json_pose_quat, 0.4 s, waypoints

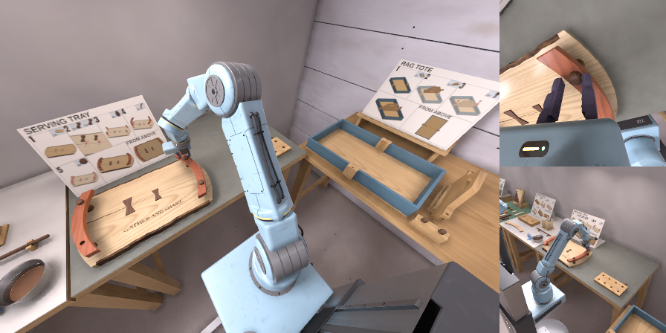R 606 52 92, 20 -6 -98, -26 -97 0, 29. Base. Camera 4 139 615, 54 -39 -75, -58 -81 0
{"arm": {"position": [0.606, 0.052, 0.092], "rotation": [0.016, 0.986, -0.130, 0.105], "gripper": 0.029}, "base": [0.000, 0.000, 0.000]}

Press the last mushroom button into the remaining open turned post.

{"arm": {"position": [0.603, 0.030, 0.117], "rotation": [0.029, 0.960, -0.258, 0.102]}}
